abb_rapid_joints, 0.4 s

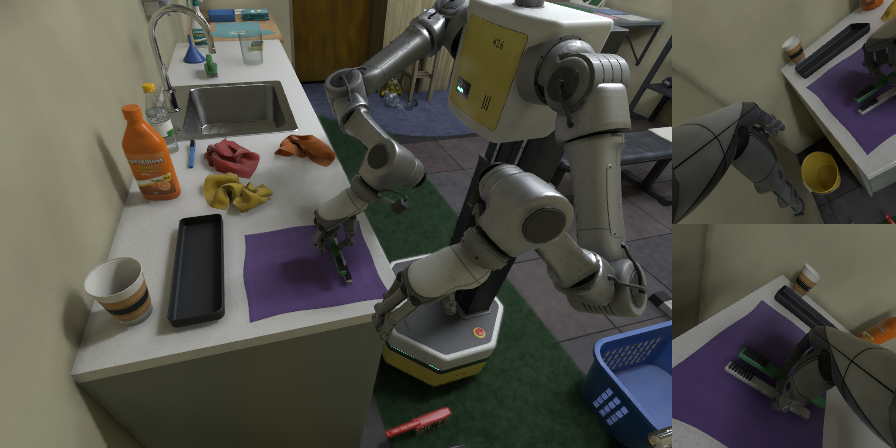R joints 73 -1 -82 85 33 -94 103, 562 233 949, 0 -1 -100, 100 -4 0, 2, tips 18 38 122, 19 65 123, 7 48 69, -11 46 62. L joints 4 44 17 130 46 -97 16, 499 481 1032, 0 0 -100, -100 2 0, 104, tips 9 10 133, 25 -112 135, 6 -113 135, -11 -113 131. Torso joints 791. Base. Camera 727 755 1505, -23 -72 -66, -96 28 3
T_ROB_R: MoveAbsJ [72.6,-1.3,-81.7,85.3,32.8,-94.1,102.8], vmax, fine, tool0;
T_ROB_R: g_MoveTo 2.0;
T_ROB_R: Set_thumb [17.6,38.1,121.9];
T_ROB_R: Set_index [18.8,64.6,123.1];
T_ROB_R: Set_middle [7.1,47.9,69.2];
T_ROB_R: Set_ring [-10.6,46.1,61.9];
T_ROB_L: MoveAbsJ [4.2,43.8,17.5,130.1,46.2,-97.0,16.4], vmax, fine, tool0;
T_ROB_L: g_MoveTo 103.7;
T_ROB_L: Set_thumb [8.8,10.0,133.1];
T_ROB_L: Set_index [24.9,-112.4,134.9];
T_ROB_L: Set_middle [6.5,-112.6,135.3];
T_ROB_L: Set_ring [-11.4,-113.3,131.3];
Set_torso [790.8];
Set_base [0.0,0.0,0.0];

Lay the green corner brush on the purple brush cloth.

T_ROB_R: MoveAbsJ [74.6,-2.0,-85.5,83.2,34.8,-90.6,106.3], vmax, fine, tool0;
T_ROB_R: g_MoveTo 0.4;
T_ROB_R: Set_thumb [16.1,42.6,121.0];
T_ROB_R: Set_index [19.6,61.1,121.8];
T_ROB_L: MoveAbsJ [4.3,43.9,17.6,130.1,46.3,-97.1,16.5], vmax, fine, tool0;
Set_torso [789.9];
